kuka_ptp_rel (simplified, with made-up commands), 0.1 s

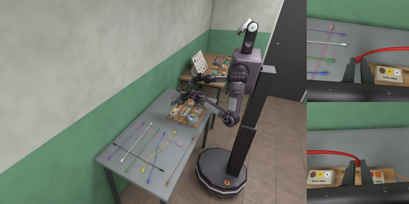R joints -5 26 -27 117 13 -60 25, 526 -169 241, 74 0 -68, 0 -100 0, 11. L joints -8 13 -22 116 21 -59 4, 528 160 242, 73 0 -68, -1 -100 -1, 11. Torso joints 910. Base. Camera 105 1327 1095, 39 -74 -56, -90 -44 -4

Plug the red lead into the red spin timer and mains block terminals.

R: PTP_REL {A1 0.17, A2 -0.05, A3 -0.12, A4 -0.14, A5 0.07, A6 -0.05, A7 -0.04}
R: GRIP(0.0)
L: PTP_REL {A1 0.01, A2 -0.12, A3 0.21, A4 -0.11, A5 -0.30, A6 0.02, A7 0.07}
L: GRIP(0.0)
SET_base({forward -16.5, left -15.9, turn_left -1.23})
